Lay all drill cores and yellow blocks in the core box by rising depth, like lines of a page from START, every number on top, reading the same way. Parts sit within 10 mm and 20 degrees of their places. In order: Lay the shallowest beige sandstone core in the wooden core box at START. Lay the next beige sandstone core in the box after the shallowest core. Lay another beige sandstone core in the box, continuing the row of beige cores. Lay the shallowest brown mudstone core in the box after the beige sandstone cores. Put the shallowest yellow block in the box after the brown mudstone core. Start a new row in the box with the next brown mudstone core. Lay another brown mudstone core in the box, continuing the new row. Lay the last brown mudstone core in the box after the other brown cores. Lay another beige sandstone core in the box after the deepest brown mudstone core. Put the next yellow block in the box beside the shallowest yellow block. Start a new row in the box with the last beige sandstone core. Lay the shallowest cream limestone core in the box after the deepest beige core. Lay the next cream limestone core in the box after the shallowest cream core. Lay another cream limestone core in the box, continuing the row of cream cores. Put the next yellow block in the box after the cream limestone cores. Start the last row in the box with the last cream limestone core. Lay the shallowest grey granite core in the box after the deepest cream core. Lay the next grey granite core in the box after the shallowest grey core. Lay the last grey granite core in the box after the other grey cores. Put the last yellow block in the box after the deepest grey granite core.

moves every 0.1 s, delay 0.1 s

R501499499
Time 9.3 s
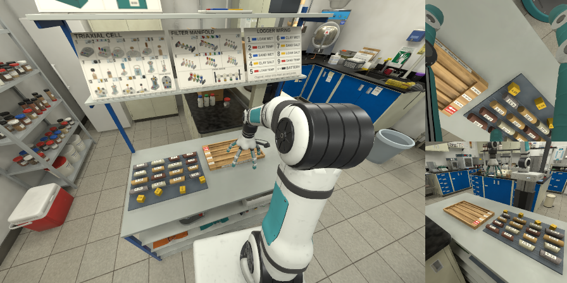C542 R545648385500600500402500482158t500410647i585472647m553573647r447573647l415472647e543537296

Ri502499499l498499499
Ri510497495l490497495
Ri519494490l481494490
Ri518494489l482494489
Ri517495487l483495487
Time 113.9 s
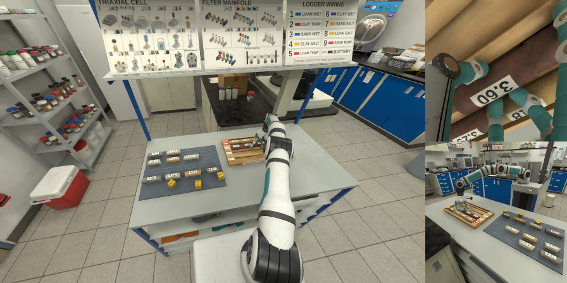C542 R596691456498599514484486598034t500472647i589470645m513519647r486519646l400468640e567603353

R498498499t500499499r500500499
R499496498m501501500r499501500
R500489498t500497500m503503500r498503500
R499480498t500495500i509497495m505506500r496505501l495498496
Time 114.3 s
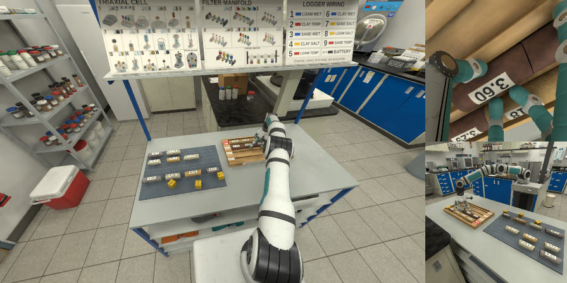C542 R596690456498599514484486598036t500470647i589471645m514520647r485520646l400468640e567603352

R492470497500496500500t500497500i513496492r496505501l493498495
R482464495500490499500t500501500i513496492m502503500r498503501l490497492
R465475490499481497500t500499500i513496491m502504500r497504500
R450490486498472496500i511497491m502503500l494498495
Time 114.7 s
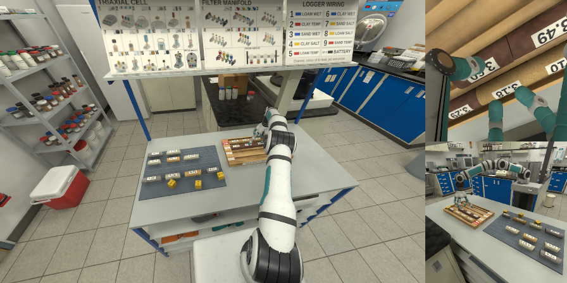C542 R590678454498599514473486595047t500468647i602466638m518525647r482525647l392465634e565594350

R443498485498468496500i508498493l496499496
R442500485499467496500
R442500485499467496500i502499498l497499497
R443500485498467497500l498499498
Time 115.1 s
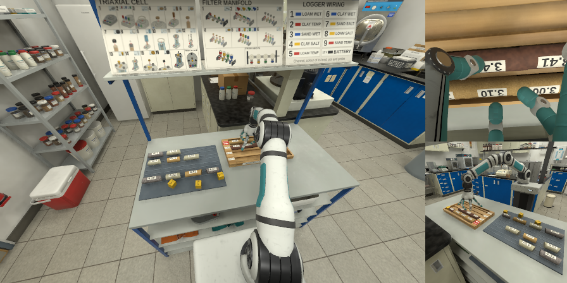C542 R565677448499599511430491571052t500466647i609465633m520528647r480527646l390465632e554580347

R443500485498467497500
R443500485498467497500i504499496l497499497
R443499485498467498500
R443500485498467498500
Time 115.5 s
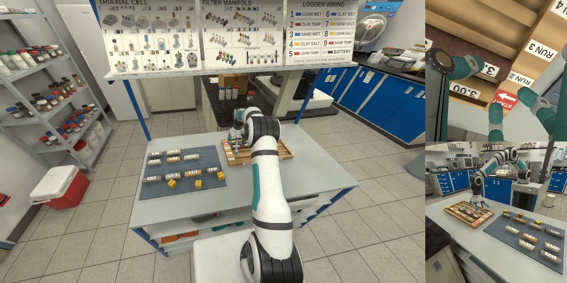C542 R540677442499600507404497528052t500466647i609465633m520528647r480527646l389464631e543574344

R443500485498467498500i502499498l497499497
R444500485498468498500
R444501485498468499500
R444500485498467499500i504499496
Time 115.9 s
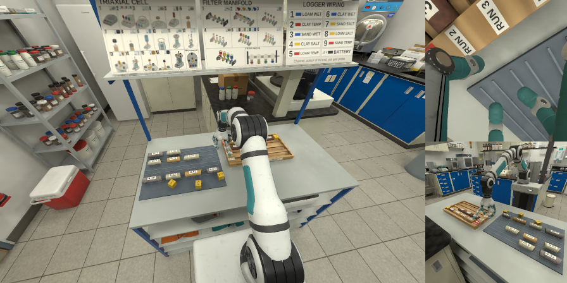C542 R515678436500600504403501478052t500466647i608465633m520528647r480527646l389464631e531571342

R444500485498467499500
R444500486498467500500i503499498
R444500486498467500500
R444500485498467500500i504499496
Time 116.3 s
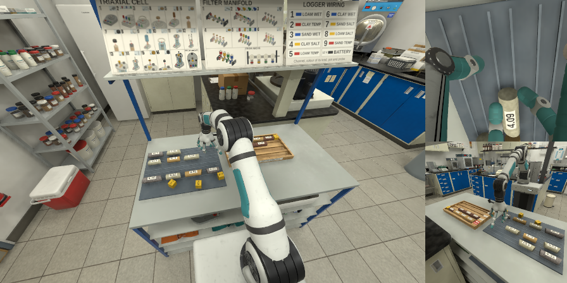C542 R489678430500600501426501433052t500466647i609464632m520528647r480527646l388464630e520573341

R444501485498468501500
R444500485498468501500
R444500485498467501500
R445500486498468501500
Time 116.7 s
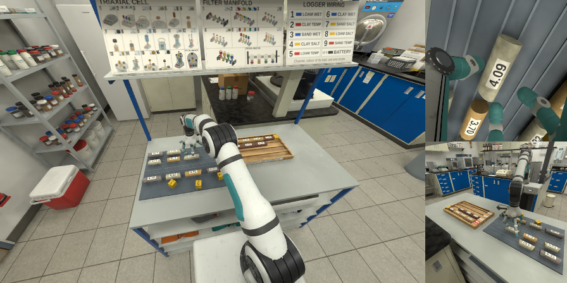C542 R464679424501600498468498405052t500466647i612464629m520528647r480527646l388464630e508579340

R450503487498471501500
R458505488498475501500
R470506492499482502500
R482505495500488502500
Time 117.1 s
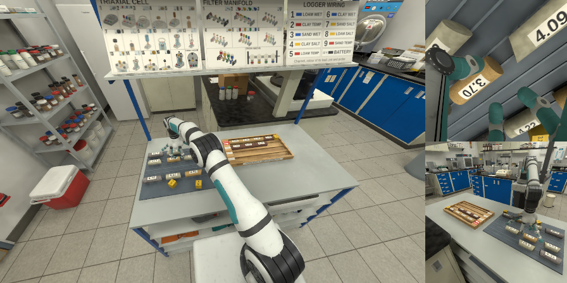C542 R443681419502600495510495401052t500466647i613464629m520528647r480527646l388464630e497590339

R492502497500494501500
hold
hold
R502499499
